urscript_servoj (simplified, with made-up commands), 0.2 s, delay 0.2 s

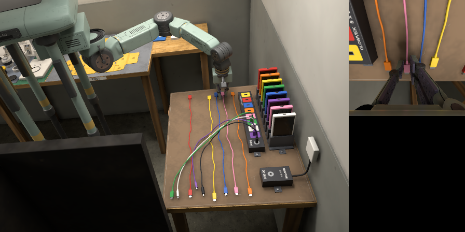R joints -26 95 96 93 91 90 38, 748 -154 783, 3 14 -99, -97 25 0, 15. Torso joints 621. Base. Camera 403 -1226 1665, 7 75 -66, 97 -22 -15
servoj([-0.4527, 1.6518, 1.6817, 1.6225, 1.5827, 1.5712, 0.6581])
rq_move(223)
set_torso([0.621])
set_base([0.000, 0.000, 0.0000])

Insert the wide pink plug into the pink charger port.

servoj([-0.4847, 1.6499, 1.6323, 1.6298, 1.5423, 1.5568, 0.6813])
rq_move(255)
set_base([0.000, 0.000, -0.0002])
